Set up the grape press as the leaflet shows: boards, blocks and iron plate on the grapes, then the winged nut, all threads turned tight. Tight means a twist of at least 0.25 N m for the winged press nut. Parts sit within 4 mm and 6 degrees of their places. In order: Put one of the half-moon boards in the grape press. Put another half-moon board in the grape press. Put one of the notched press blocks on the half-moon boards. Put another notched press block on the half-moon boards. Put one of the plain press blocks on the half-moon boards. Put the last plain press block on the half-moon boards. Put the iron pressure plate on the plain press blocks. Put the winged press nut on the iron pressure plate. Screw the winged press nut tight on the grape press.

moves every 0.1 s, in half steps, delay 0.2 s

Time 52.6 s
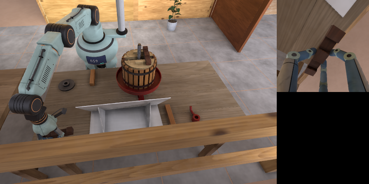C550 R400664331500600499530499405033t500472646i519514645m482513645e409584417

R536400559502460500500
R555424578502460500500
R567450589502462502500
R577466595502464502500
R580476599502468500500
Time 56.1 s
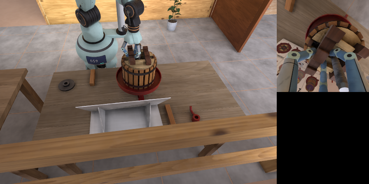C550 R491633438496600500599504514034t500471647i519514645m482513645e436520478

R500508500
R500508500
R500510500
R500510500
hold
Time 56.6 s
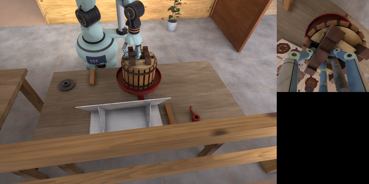C550 R491635438496600500599504514034t500471647i519514644m482513645e437521477

hold
Rt500506498i499497499m502497499
R498500500t500502500i500499500m501499500
Rt500499500i501501500m499501500
R500500500t500497500i503501500m497501500
Rt500495500i504502500m496502500
Rm496501500
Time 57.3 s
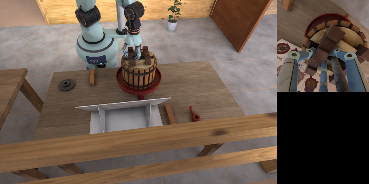C550 R491636438496600500599504514036t500470647i520515645m481514645e437521477

Rt500499500
R500498500i503501501m495501501
R500486500m495501501
R500470500
R500448500495500495500i502500501
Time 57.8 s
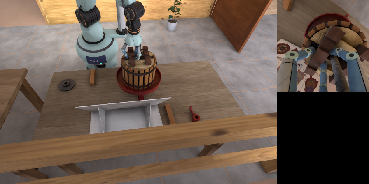C550 R491634438496600500599504514045t500467647i524516645m475516646e437521478

R498432500489500488500i503500501m498500501
R497422503475498473500i503500501
R497422505461498455500
R493426506456500451500m499500500
R493434504458500452500i501500500
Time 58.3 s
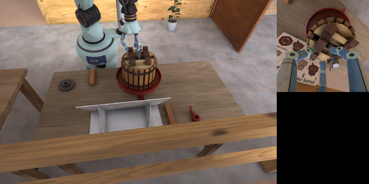C550 R491616438517597481598486516048t500467647i527516646m472516647e418515492

R498448502466498460500
R498460502473498469500
R498474502481500480500
R500484502491500488500
R500494500497500495500
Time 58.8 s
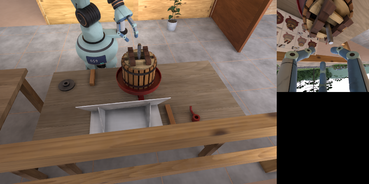C550 R491603438546576455589461525049t500467647i528516647m472516647e398516508

R500498498
hold
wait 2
B500502500
B499505500
B498509500
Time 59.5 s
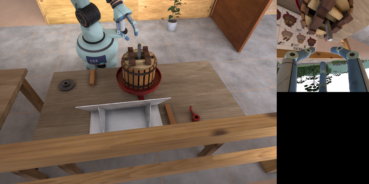C550 R491602438548575454588459525049t500467647i528516647m472516647e397516509

B497512500
B496516500
B496519500
B495522500
B495525500
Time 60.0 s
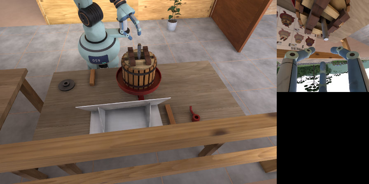C550 R497602440548575454588459525049t500467647i528516647m472516647e404516511

B494528500
B493530500
B493532500
B493534500
B492536500
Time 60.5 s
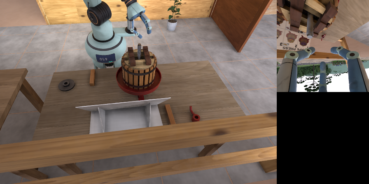C550 R512602445548575454588459525049t500467647i528516647m472516647e419516516

B492537500
B492538499
B492538499
B492538500
B491539500
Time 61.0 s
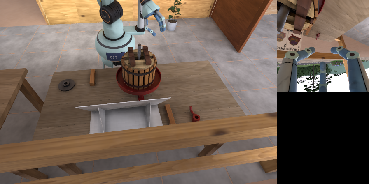C550 R531602451548575454588459525049t500467647i528516647m472516647e439516523

B491538500
B492537500
B493535500
B493534500
B493532500
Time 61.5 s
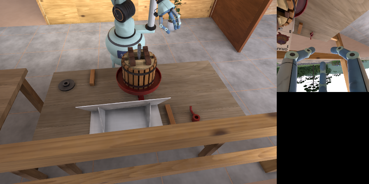C550 R552602458548575454588459525049t500467647i528516647m472516647e459516530

B493530500
B494528500
B495525500
B495523500
B495520500
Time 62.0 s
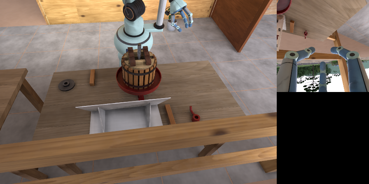C550 R568602463548575454588459525049t500467647i528516647m472516647e475516535

B496516500
B497512500
B498509500
B499506500
hold
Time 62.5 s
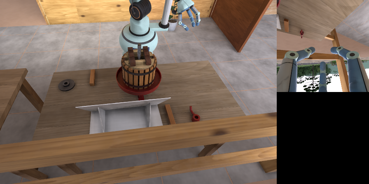C550 R577602466548575454588459525049t500467647i528516647m472516647e483516538

hold
hold
hold
hold
R490502490500504502500t500494500i505503500m495503500
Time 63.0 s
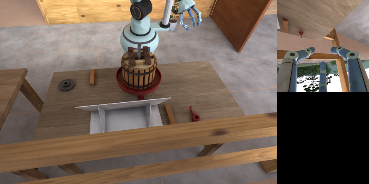C550 R578602466548575454588459525049t500467647i528516647m472516647e483516538

R472502476500510502500t500491500i508505500m492505500
R446504461501516504500
R420506453502522508500
R395504460502526510500i502501500m498501500
R379504472503526512500
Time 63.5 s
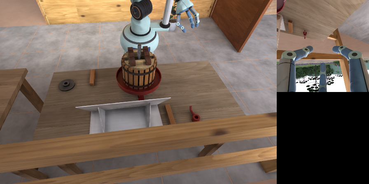C550 R569603460542576451591461517065t500459647i535521647m465521647e485516543

R371506482505526515500
R371504484510526518500
R371504482519526520500
R371504482525524521500
R371506482529524520500
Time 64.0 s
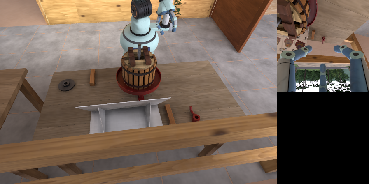C550 R536604454520583449596472493067t500458647i536521647m464521647e492517559

R371506482533524517500
R369506483536524512500
R371506482537522508500
R371508482536522504500
R366508481533522503500
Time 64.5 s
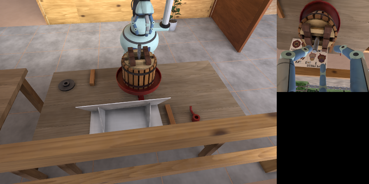C550 R501606450501596474594490467067t500458647i536521647m464521647e510514544

R367508483515522505500
R368508489494522510500
R372508496485524514500
R371508503482526520500
R373508519481526527500
